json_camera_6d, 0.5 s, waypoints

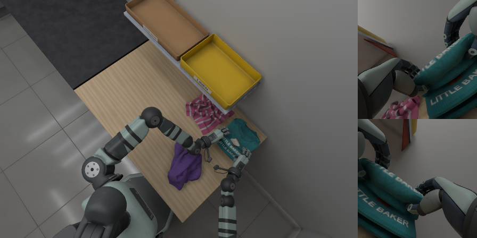R 327 174 1081, 26 -40 88, 58 -66 -48, 33, tips 12 17 105, 17 62 105, 3 62 105, -10 63 102. L 251 91 1106, 65 -1 76, -56 67 48, 35, tips 12 -16 104, 17 -63 105, 3 -63 106, -11 -63 102. Base. Camera 1963, 6 -32 -95
{"right": {"position": [0.327, 0.174, 1.081], "rotation": [-0.773, -0.631, -0.058, 0.576, -0.662, -0.479], "gripper": 0.033, "thumb": [0.012, 0.017, 0.105], "index": [0.017, 0.062, 0.105], "middle": [0.003, 0.062, 0.105], "ring": [-0.010, 0.063, 0.102]}, "left": {"position": [0.251, 0.091, 1.106], "rotation": [0.513, 0.742, -0.431, -0.563, 0.670, 0.484], "gripper": 0.035, "thumb": [0.012, -0.016, 0.104], "index": [0.017, -0.063, 0.105], "middle": [0.003, -0.063, 0.106], "ring": [-0.011, -0.063, 0.102]}, "base": [0.000, 0.000, 0.000]}

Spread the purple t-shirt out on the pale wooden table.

{"right": {"position": [0.327, 0.172, 1.079], "rotation": [-0.774, -0.631, -0.058, 0.576, -0.662, -0.479], "gripper": 0.051, "thumb": [0.012, 0.006, 0.105], "index": [0.017, 0.073, 0.105], "middle": [0.003, 0.072, 0.105], "ring": [-0.010, 0.072, 0.102]}, "left": {"position": [0.252, 0.090, 1.105], "rotation": [0.513, 0.742, -0.431, -0.563, 0.670, 0.484], "gripper": 0.053, "thumb": [0.012, -0.005, 0.105], "index": [0.017, -0.073, 0.105], "middle": [0.003, -0.073, 0.106], "ring": [-0.011, -0.074, 0.102]}, "base": [0.000, 0.000, 0.000]}
